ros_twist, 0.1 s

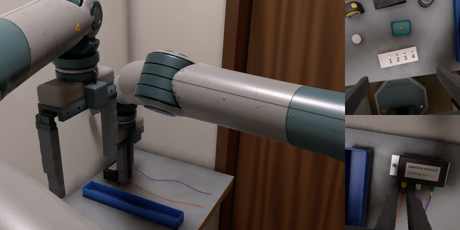R 746 -434 846, 1 0 -100, 0 -100 0, 16. L 594 -100 1097, 0 0 -100, 0 -100 0, 128. Camera 206 338 1450, 42 -81 -40, -89 -46 1

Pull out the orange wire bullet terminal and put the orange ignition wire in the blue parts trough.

right_twist: {linear: {x: -0.010, y: 0.003, z: 0.006}, angular: {x: 0.00, y: 0.00, z: 0.00}}
right_gripper: {position: 0.016}
left_twist: {linear: {x: 0.000, y: 0.000, z: 0.000}, angular: {x: 0.00, y: 0.00, z: 0.00}}
left_gripper: {position: 0.128}
